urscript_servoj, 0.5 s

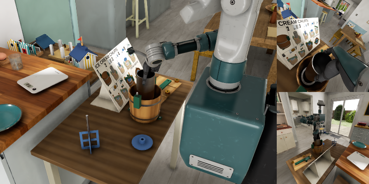R joints 67 89 -80 123 41 -87 119, 433 -450 232, 20 -2 -98, 24 -97 7, 86, tips 15 -2 125, 23 102 125, 6 96 125, -10 43 55, -22 42 51. Torso joints 760. Base. Camera 19 568 890, 33 -75 -56, -91 -41 2
servoj([1.1670, 1.5602, -1.3876, 2.1486, 0.7121, -1.5248, 2.0714])
rq_move(27)
set_thumb([0.015, -0.002, 0.125])
set_index([0.023, 0.102, 0.125])
set_middle([0.006, 0.096, 0.125])
set_ring([-0.010, 0.043, 0.055])
set_little([-0.022, 0.042, 0.051])
set_torso([0.760])
set_base([0.000, 0.000, 0.0000])

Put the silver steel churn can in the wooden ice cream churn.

servoj([1.0320, 1.4957, -1.4744, 2.0748, 0.5694, -1.4074, 2.2135])
rq_move(69)
set_thumb([0.016, 0.025, 0.126])
set_index([0.021, 0.086, 0.129])
set_middle([0.006, 0.081, 0.124])
set_little([-0.021, 0.041, 0.051])
